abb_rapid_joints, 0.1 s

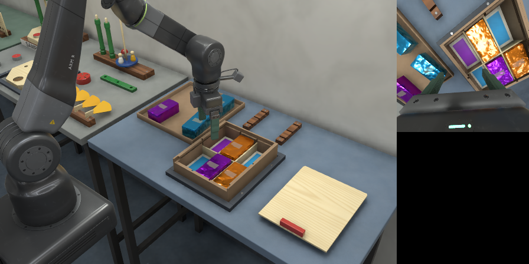R joints 12 38 93 0 50 20, 502 -164 90, 0 0 -100, -53 -85 1, 92. Torso joints 434. Base. Camera -235 -764 768, 61 53 -59, 63 -77 -4
MoveAbsJ [12.2,37.8,92.6,-0.4,49.7,19.9], vmax, fine, tool0;
g_MoveTo 92.3;
Set_torso [434.3];
Set_base [0.0,0.0,0.0];

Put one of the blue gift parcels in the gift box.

MoveAbsJ [7.0,38.8,90.4,0.4,50.5,6.7], vmax, fine, tool0;
g_MoveTo 89.3;
Set_base [0.1,-0.1,0.0];
